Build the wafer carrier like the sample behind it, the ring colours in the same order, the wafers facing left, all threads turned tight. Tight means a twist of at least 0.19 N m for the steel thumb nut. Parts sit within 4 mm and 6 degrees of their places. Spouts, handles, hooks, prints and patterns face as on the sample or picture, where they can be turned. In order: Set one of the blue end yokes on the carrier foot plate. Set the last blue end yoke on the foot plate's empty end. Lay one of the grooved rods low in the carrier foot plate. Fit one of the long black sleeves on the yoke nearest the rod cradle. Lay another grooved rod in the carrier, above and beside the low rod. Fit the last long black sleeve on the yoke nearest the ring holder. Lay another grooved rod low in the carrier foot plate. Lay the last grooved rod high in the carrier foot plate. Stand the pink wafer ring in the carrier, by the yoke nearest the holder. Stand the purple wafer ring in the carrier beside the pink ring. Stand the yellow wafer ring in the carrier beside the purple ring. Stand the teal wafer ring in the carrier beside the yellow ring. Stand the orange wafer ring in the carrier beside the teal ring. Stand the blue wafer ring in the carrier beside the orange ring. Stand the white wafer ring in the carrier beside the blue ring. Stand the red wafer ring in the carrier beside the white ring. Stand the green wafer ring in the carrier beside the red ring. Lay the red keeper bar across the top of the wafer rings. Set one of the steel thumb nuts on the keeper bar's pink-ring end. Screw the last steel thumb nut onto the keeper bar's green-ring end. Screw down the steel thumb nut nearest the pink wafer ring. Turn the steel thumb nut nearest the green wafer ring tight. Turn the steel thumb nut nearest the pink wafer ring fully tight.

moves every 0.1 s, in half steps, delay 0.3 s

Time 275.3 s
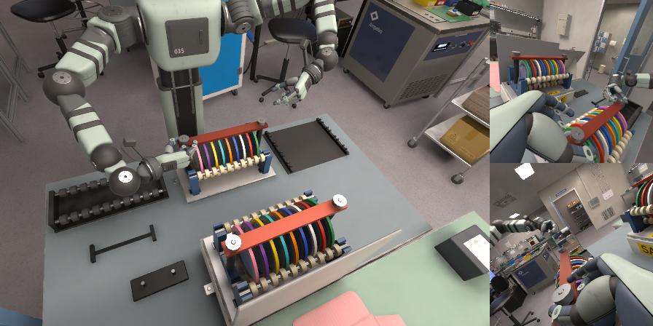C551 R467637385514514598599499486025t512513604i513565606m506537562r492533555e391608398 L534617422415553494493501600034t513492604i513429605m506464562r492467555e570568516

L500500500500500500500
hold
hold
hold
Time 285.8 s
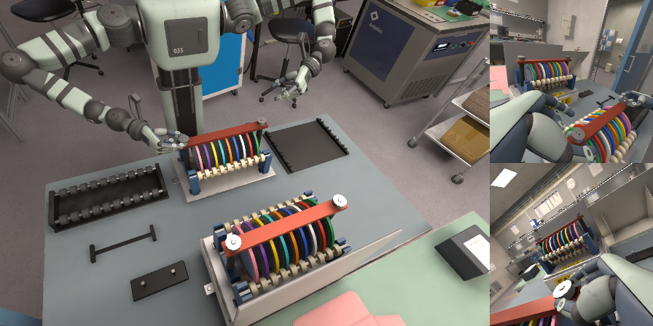C551 R466637386597513522522500403011t511523603i512556606m506538553r492536547e352610420 L534616422416554493492501600034t513492604i513429605m506464562r492467555e569567517

R500500498498506500500
R500500498498516500500
R500500500500528500500
R500498502500534500500
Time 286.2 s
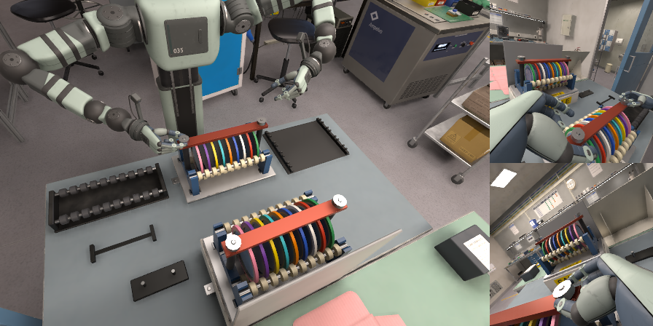C551 R466637386597513521522500402011t512523603i513557606m506538553r492536547e352610420 L534616422416554493492501600034t513492604i513429605m506464562r492467555e569567517

R500498500500536500500t507533485i509459475e518532491
R500500498498536500500
R500500498498534500500
R499500496500524500500
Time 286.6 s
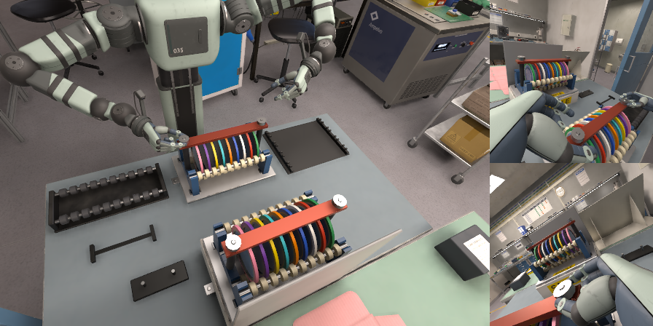C551 R466637386599513505505500400010t511525602i513558606m506538553r492536547e353613419 L534616422416554493492501600034t513492604i513429605m506464562r492467555e569567517

hold
R499500494t508530487i509458475
hold
R499500494498508500500
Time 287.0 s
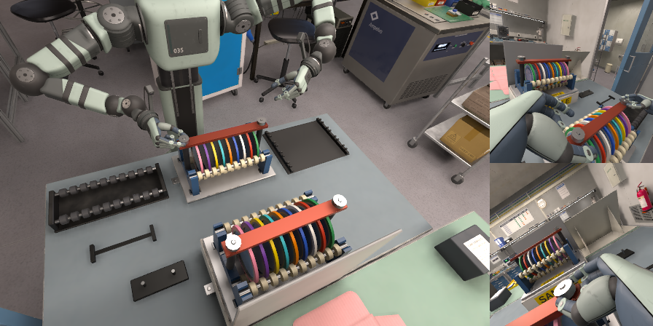C551 R466637386599513490489501401010t511525602i513558606m506538553r492536547e357618417 L534616422416554493492501600034t513492604i513429605m506464562r492467555e569567517

R499500494498514500500
R499500494498520500500
R499500494498518500500
hold
